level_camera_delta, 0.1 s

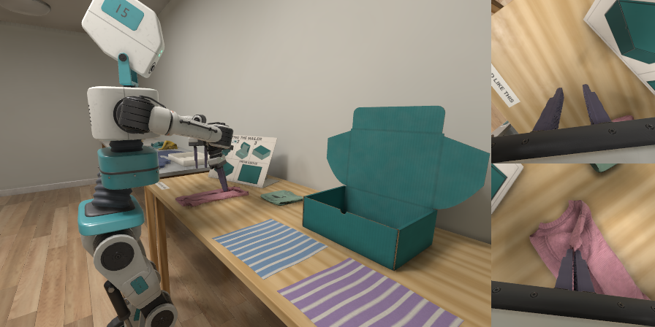R -104 376 1219, 25 96 -8, -21 -2 -98, 4. L -255 297 1404, 0 100 1, 97 0 24, 40. Base. Camera 405, 0 20 98, 100 0 0

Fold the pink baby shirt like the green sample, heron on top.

R500499504500499500518 L500500500 B500500500
